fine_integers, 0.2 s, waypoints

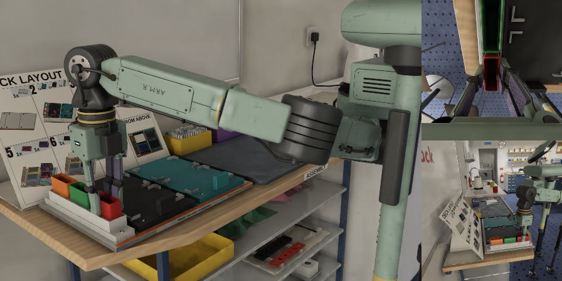R 481 512 68, 0 1 -100, 0 -100 -1, 25. Base. Camera -168 905 403, 66 -69 -29, -73 -69 -2
48085,51194,6821,-31317,-72,-17,2499,0,0,0

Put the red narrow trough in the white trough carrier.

48096,51214,6747,-31308,-69,7,4018,1,1,1
